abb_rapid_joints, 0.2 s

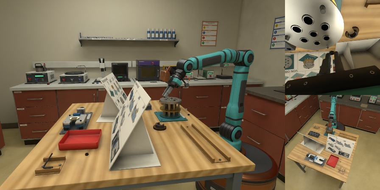R joints -34 -8 107 -5 44 8, 604 350 1011, 53 29 -80, -47 88 1, 12. Base. Camera 587 1414 1262, 15 -96 -23, -99 -15 0
MoveAbsJ [-34.0,-8.0,107.3,-4.7,43.8,8.2], vmax, fine, tool0;
g_MoveTo 12.0;
Set_base [0.0,0.0,0.0];

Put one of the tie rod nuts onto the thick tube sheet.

MoveAbsJ [-33.3,-8.3,108.5,-5.7,42.9,9.2], vmax, fine, tool0;
g_MoveTo 0.0;
Set_base [-0.2,-0.1,0.0];
